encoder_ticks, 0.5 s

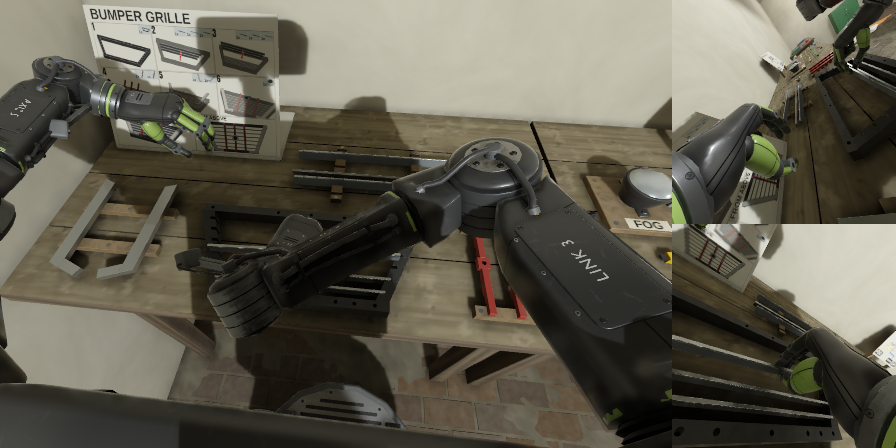R joints 79 -11 -107 107 36 -115 130, 366 101 62, 27 -5 -96, 93 -23 28, 0, tips 10 42 122, 21 53 124, 5 57 126, -10 43 56, -22 42 51. L joints 68 50 -63 45 -45 88 88, 547 339 118, 6 -42 -91, -15 89 -42, 39, tips 15 -20 124, 24 -74 125, 7 -74 125, -10 -40 66, -22 -39 59. Torso joints 448. Base. Head 6 55. Camera 95 11 546, 57 6 -82, 11 -99 0
2951,1918,826,3263,2454,738,3530,0,10,42,122,21,53,124,5,57,126,-10,43,56,-22,42,51,2823,2618,1334,2554,1537,3048,3049,39,15,-20,124,24,-74,125,7,-74,125,-10,-40,66,-22,-39,59,448,0,0,2048,2117,2675

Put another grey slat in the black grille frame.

2939,1913,827,3249,2452,732,3538,0,23,77,102,20,36,116,5,36,113,-10,43,55,-21,41,52,2823,2618,1334,2554,1537,3048,3049,39,15,-20,124,24,-74,125,7,-73,125,-10,-40,66,-21,-39,59,448,0,0,2048,2117,2675
